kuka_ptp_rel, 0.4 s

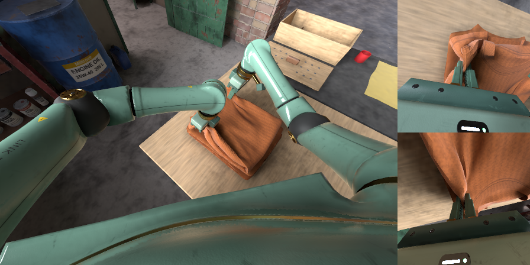R joints 45 21 -22 72 82 -120 -163, 559 -254 881, 7 20 -98, -63 77 11, 7. L joints 76 -7 -99 76 91 -97 -25, 429 -98 881, 19 3 -98, 60 -80 9, 7. Torso joints 370. Base. Camera 120 -14 1389, 48 -10 -87, -20 -98 0

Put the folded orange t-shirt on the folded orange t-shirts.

R: PTP_REL {A1 1.97, A2 -1.82, A3 -2.05, A4 -5.82, A5 -2.38, A6 0.48, A7 -0.98}
R: GRIP(5.2)
L: PTP_REL {A1 -2.55, A2 1.12, A3 1.31, A4 -2.31, A5 -0.78, A6 3.78, A7 -5.20}
L: GRIP(5.5)
